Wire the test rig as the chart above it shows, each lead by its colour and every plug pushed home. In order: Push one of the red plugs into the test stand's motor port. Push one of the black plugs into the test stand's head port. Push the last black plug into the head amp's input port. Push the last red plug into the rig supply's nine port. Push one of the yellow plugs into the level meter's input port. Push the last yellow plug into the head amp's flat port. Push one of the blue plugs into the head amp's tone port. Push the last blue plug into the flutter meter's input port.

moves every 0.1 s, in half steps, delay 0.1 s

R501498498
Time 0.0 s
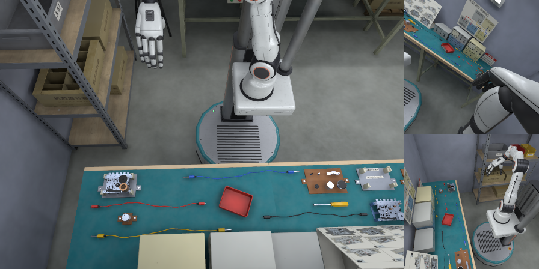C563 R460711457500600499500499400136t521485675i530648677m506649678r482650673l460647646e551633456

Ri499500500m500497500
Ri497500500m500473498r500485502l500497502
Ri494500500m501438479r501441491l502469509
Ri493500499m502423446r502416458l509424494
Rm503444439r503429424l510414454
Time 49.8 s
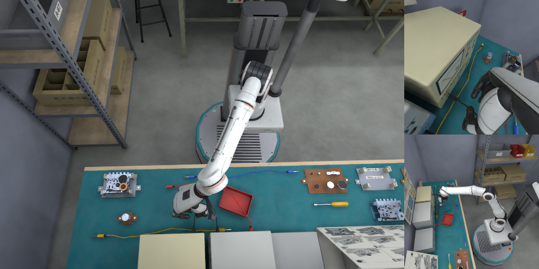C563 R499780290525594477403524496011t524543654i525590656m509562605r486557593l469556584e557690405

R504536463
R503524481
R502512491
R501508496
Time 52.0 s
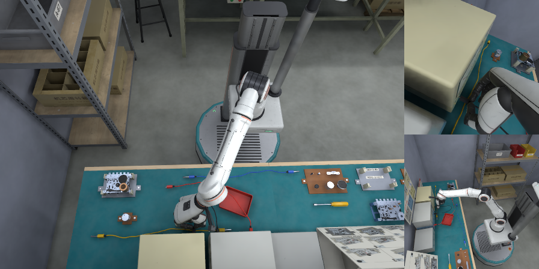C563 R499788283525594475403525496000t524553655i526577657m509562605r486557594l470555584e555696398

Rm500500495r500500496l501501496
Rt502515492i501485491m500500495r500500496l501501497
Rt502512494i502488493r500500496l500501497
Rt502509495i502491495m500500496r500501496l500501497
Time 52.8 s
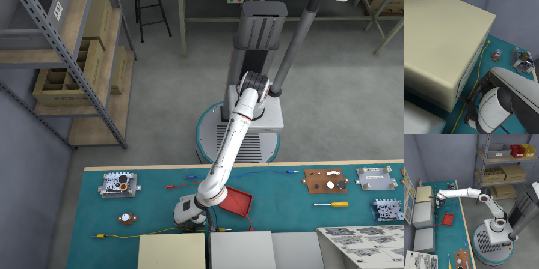C563 R499788282525594475403525496000t524554655i527574657m509562594r486558585l470558576e555696397

R505496482m499500504r500499503l501499503
R505498482
R504498484
Rt501504499m500500501r500500501
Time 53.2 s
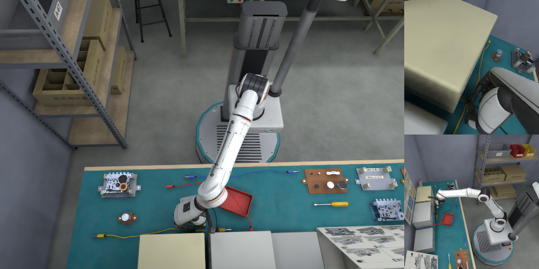C563 R499788281525594475403525497000t524554654i527575656m509562599r486558588l470557579e554697396

Rl500500501
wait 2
R505496488t501502499i500497499m500500501
R504496493t501497500i500504500m500500503r500500502l501499502
R503498497t501491500i499511500r500500503l500500502
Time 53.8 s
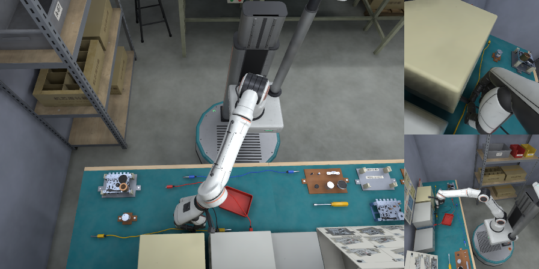C563 R500788281525594475403525497000t524555654i526576657m509561600r486558589l469557580e555697396

R503496503t500489501i498513500m500500503r500500503l500500502
R502488516i498513501m500500503r500500503l500500502
R499480534i499506500m500500503r500499502
R497470549t500499500i500501500
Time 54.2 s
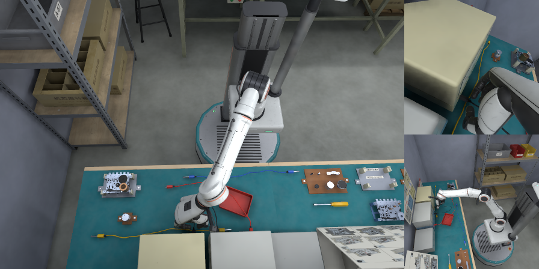C563 R500787283525594475403524496010t524544655i525590657m509561604r486558593l469556583e555695398

R499466556l501500501
R500464560
R498466559
R497474547
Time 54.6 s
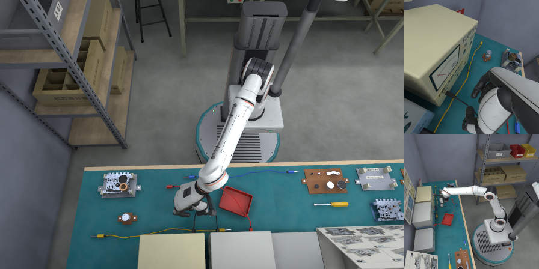C563 R500780295524593474403524496011t524543655i525590657m509561605r486557594l470556584e558689408

R500484529
hold
R501498504
hold
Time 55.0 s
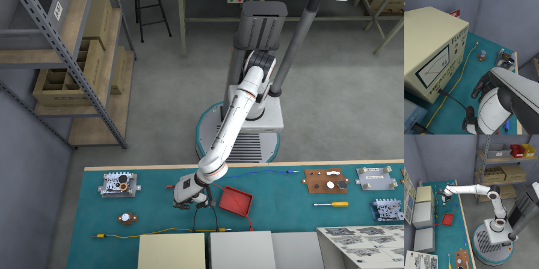C563 R499777300525594475403524496011t524544655i525590657m509561605r486557594l470556584e560686414

hold
R496500507502506499500
R493500512506514498500
R491502519509524495500
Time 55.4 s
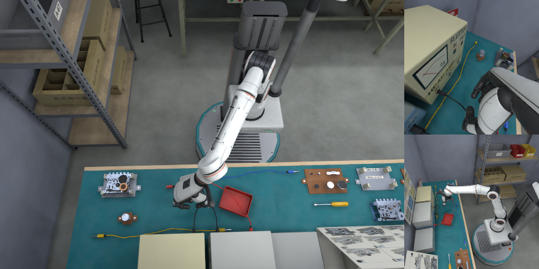C563 R499777301524594475403525500011t524544655i525590657m509561605r486557594l470556584e560686413

R489504522509530495500
R486506523512532497500
R486504523512532499500
R488504524510534499500
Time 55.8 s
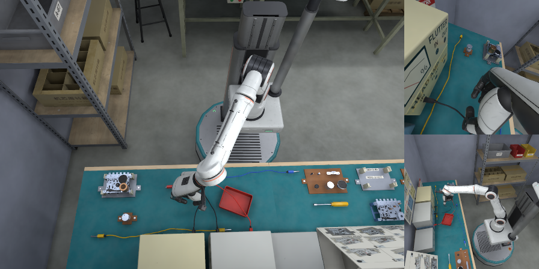C563 R496778306521595477407527523011t524544655i525590657m509561605r486557594l470556584e558688410

R489504522511534501500
R488506522511534501500
R488506522509532502500
R489504522509532504500
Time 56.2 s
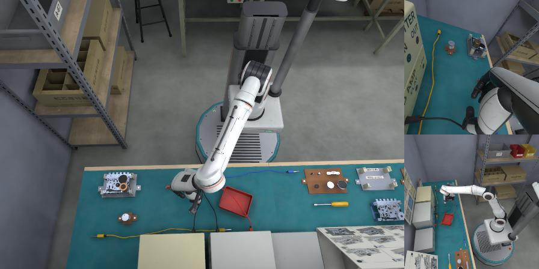C563 R492780311515596478416524548011t524544655i525590657m509561605r486557594l470556584e557690406

R489504522510534506500
R489504520508534506500
R489506520508534506500
R489506522506532507500
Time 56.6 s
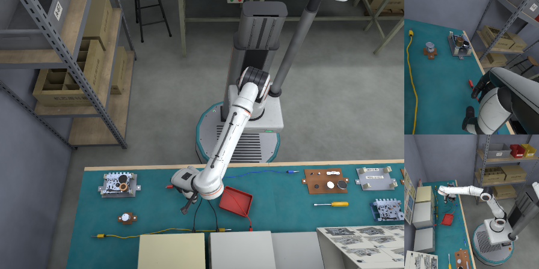C563 R489781315506598481430518570011t524544655i525590657m509561605r486557594l470556584e555693401

R489504520507532509500
R488504522507534510500
R489506520507532510500
R489506520505532511500
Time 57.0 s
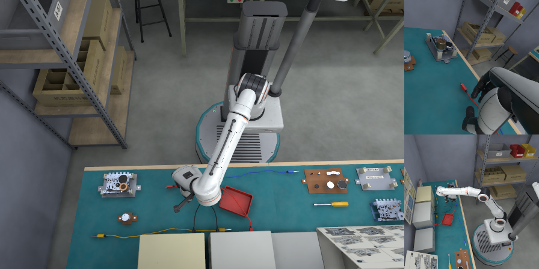C563 R486782320495599486449510585011t524544655i525590657m509561605r486557594l470556584e553697397

R489504520505532511500
R489504520505532511500
R489506520503532512500
R490506517503530512500
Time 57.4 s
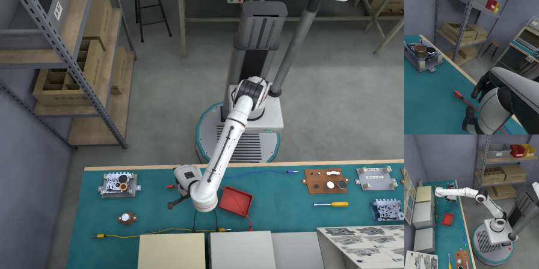C563 R483783324484598491471504596011t524544655i525590657m509561605r486557594l470556584e551701392

R490504517503526512500
R493502512503518510500
R496502507502512506500
R499500504501506502500
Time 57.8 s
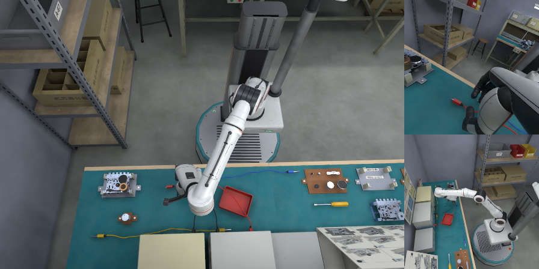C563 R480784327475597497488500599011t524544655i525590657m509561605r486557594l470556584e549705389

R501498502
hold
hold
R484514500
R466530499
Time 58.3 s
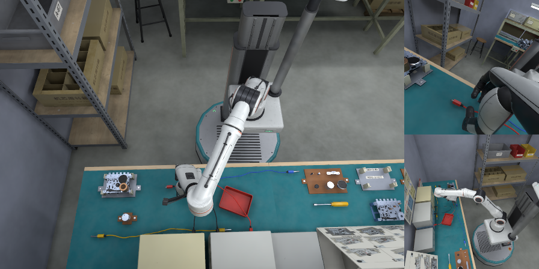C563 R480784327475597497489500599011t524544655i525590657m509561605r486557594l470556584e548705389

R465544500
R471542500
R482532501
R494516502t500503500i500497500
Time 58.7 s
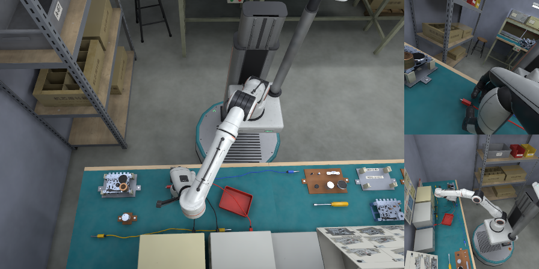C563 R473793327475597498489500599011t524544655i525590657m509561605r486557594l470556584e544711386

R502504501t500505500i500495500
R502504501
Ri501495500
R501504502t500502500i501495500
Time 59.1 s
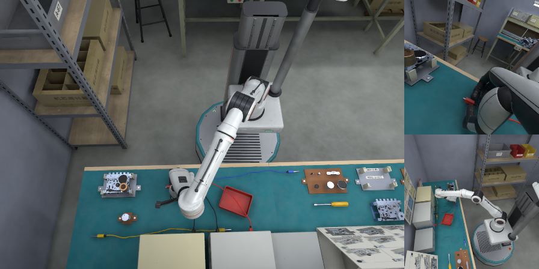C563 R472795326474597497489500599005t524548654i525586656m509561605r486557594l470556584e544711385

hold
Rt500502500i500495500
Rt500503501i500500501
Rt500502499i500497499m500501499r500500499l500500499
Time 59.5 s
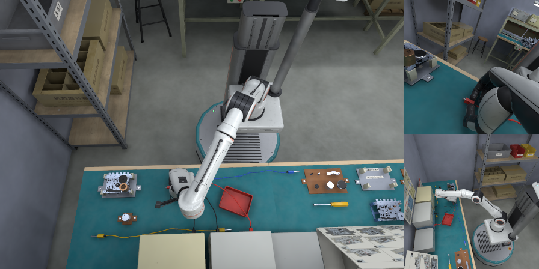C563 R472795326474597497489500599001t525549654i526582656m509561605r486557594l470556584e544711385

R501502502m500501498r500501497l500500498
R501490504t500502499i500496498m500500497l500500497
R505472503m500500497r500501497
R522454504498492501500t500503499
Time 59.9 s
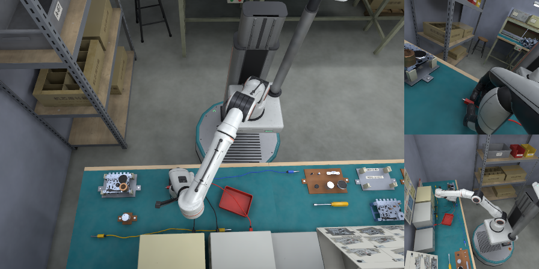C563 R472794327475597497489500599000t525551654i526580656m509562602r486558591l469556582e544711385

R542446509495484497500t500503499i500497499m500500498r500500498l501500499
R566448513493476496500t500504499m500500497r500500497l501501498
R581452515492468494500i501496499m500500497r500501497l500501497
R589454514492466494500t500505498i501495498m500500497
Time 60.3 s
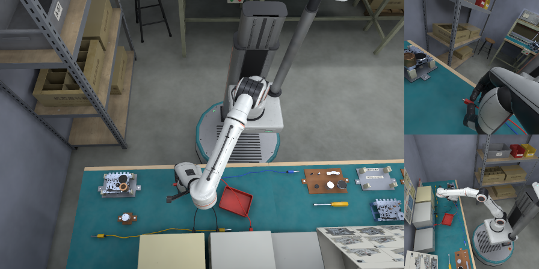C563 R483784328478597489475505597000t525551654i526579656m509562599r486558588l470557580e551700394

R589454514490466494500t500506498i501494498r500501498
R587456515490466494500t501507497i501493497
R588456517490466493500t501508497i501492496l501500499
R589458514488468493500t501509497i502491496
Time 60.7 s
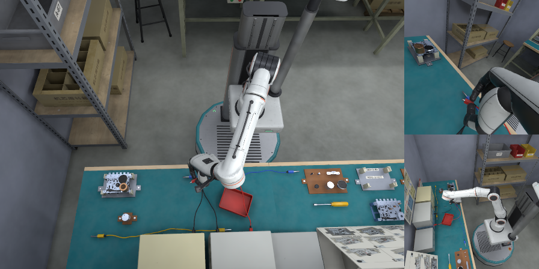C563 R503774330486596477450513585000t525551654i526579657m509562597r486559586l469557578e564686412

R589462512488468493500t501509496m500501499
R593470507492466492500
R596478502494466493500t501510495i501490494m500500499r499500499l500500499
R600490493497466497500
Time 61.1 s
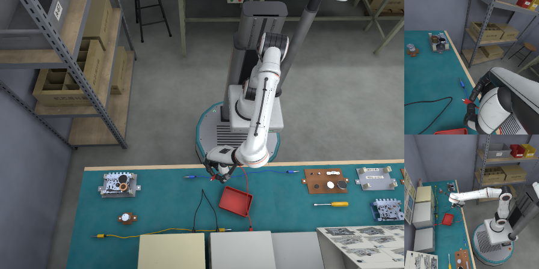C563 R524767331497594466431522568000t525552655i527579657m509563596r486559586l470557578e572679431

R602498486499466498500t501512494i502489493m500500498r499501498l500501499
R603504483501464498500
R605506483499464498500
R605508483499466498500t501513494i502487493m500500499r500500499l501500499
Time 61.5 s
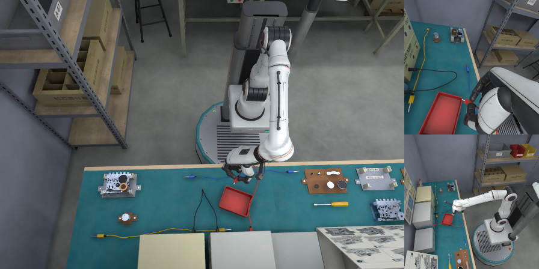C563 R548767328506594466415523548000t525552655i526578657m509563594r485559584l469558576e576678439

R602506479499466498500t501514493m500500499r500500498
R599510476499464496500t502515493i503486492m500500498l501500498
R596514471501464496500
R587526457501470498500
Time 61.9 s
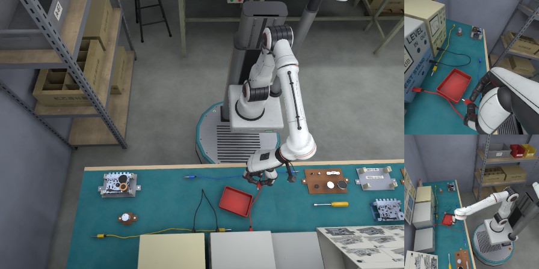C563 R571769324515594469406523524000t525552655i526578657m510563593r486559583l469558575e577678440

R579538440501474498500t502516492i503484491m500501499r500501499l500501499
R566546432501478496500
R558550425499480496500t502517491i500483490m500501499r500501498
R550548428499482498500t503518489m500500499l500500499
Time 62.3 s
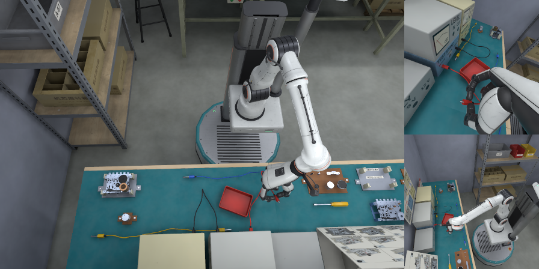C563 R588778311521594475403523506000t523552655i537575656m509564591r486560582l469559574e581680428

R544544436499484498500t506519489i496485490m500500498r500501498
R532532451498488499500
R517520470498492499500
R504506486
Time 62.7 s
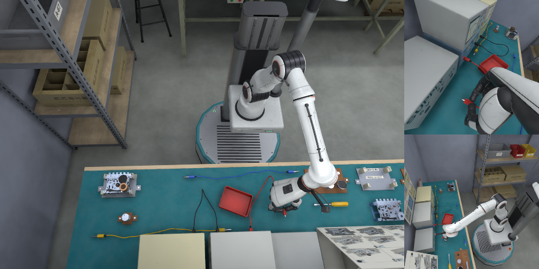C563 R597786299523595478403523496000t523552655i526578658m510564590r486561580l468559573e586685414

R499500496
Rt506517491i504485490l501501499
Rt505512494i502489493m500501498r499501498
Rt504508496i500492495l500501499
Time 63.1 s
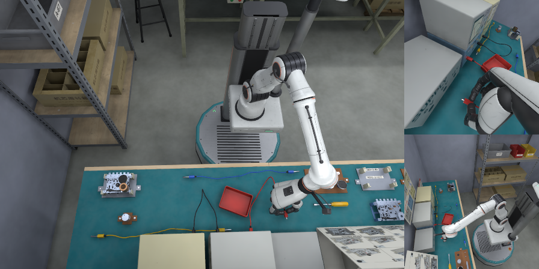C563 R598787298524594478403524495000t524552655i532578657m510564589r486561580l469559572e586685413

Ri496492495m500500499
R497500503i500492495
Rm500500501r500500501
R496498501
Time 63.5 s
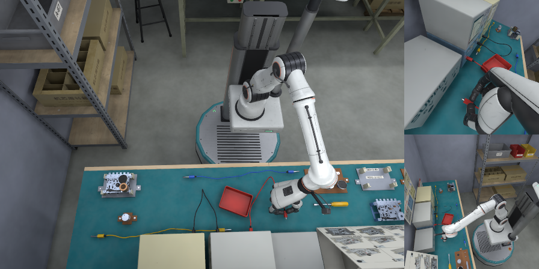C563 R598787298524594478403524495000t525552655i526578657m510564588r485561578l468560572e586685413

hold
hold
hold
R499498490498500499500
R499500475
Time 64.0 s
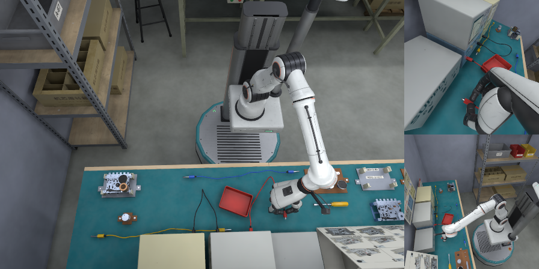C563 R597787298524594477403524495000t525552655i526578657m510564589r485561579l468560572e586685413

R499500459496498499500
R499498451494498500500
R500498454494498500500t503510495
R498498465496498499500t503512494i502490494
